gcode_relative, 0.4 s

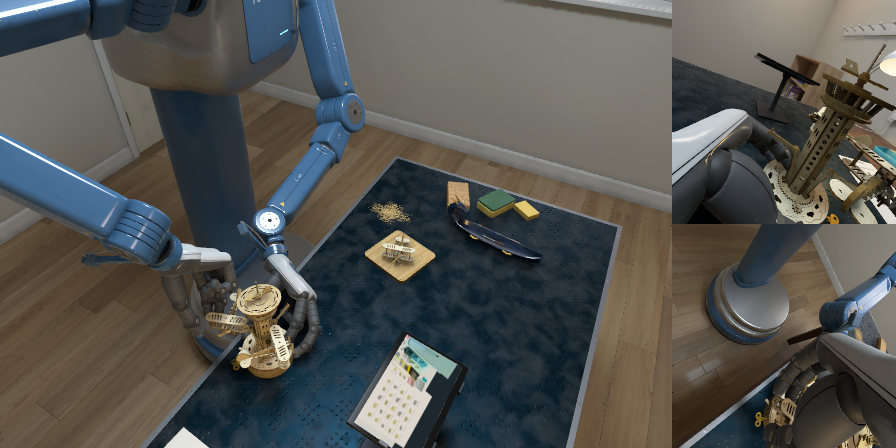R 367 -551 149, 33 -20 -92, -30 90 -31, 42, tips 21 35 177, 34 98 178, 9 99 178, -14 57 94, -30 56 85. L 461 -470 40, 13 -86 -49, -99 -11 -8, 85, tips 22 -4 177, 34 -95 179, 9 -126 178, -14 -61 80, -31 -59 73. Camera 896 -916 932, -38 63 -67, 86 51 -1

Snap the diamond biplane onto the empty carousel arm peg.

T1 G91 G1 X2.2 Y7.3 Z13.2 A3.6 B-5.7 C-12.5 S41.7
T2 G91 G1 X0.0 Y0.1 Z0.0 A0.0 B0.0 C0.0 S70.6
